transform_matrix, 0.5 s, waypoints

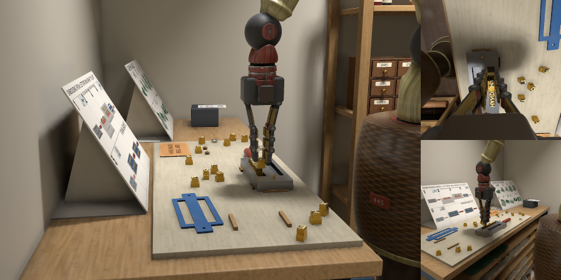R 471 -126 928, 0 0 -100, 92 -39 0, 14. Base. Camera 1088 713 1197, -48 -85 -22, -87 50 -1
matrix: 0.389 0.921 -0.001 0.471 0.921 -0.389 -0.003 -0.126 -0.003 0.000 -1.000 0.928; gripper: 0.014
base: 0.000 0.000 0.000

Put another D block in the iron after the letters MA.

matrix: 0.389 0.921 0.006 0.472 0.921 -0.389 -0.001 -0.126 0.001 0.006 -1.000 0.919; gripper: 0.010
